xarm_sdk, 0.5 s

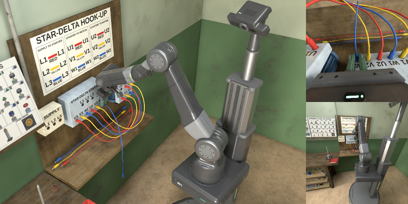R 146 -630 974, 5 -34 -94, 99 15 0, 12. Base. Camera 939 465 1903, -60 -56 -57, -68 73 0
arm.set_servo_cartesian([145.8, -630.1, 973.8, 180.0, 19.8, 98.8])
arm.set_gripper_position(90)
base.move(0.0, 0.0, 0.0)

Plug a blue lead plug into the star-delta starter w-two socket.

arm.set_servo_cartesian([146.3, -631.9, 974.6, 180.0, 20.9, 98.9])
arm.set_gripper_position(206)
base.move(0.1, -0.5, 0.0)
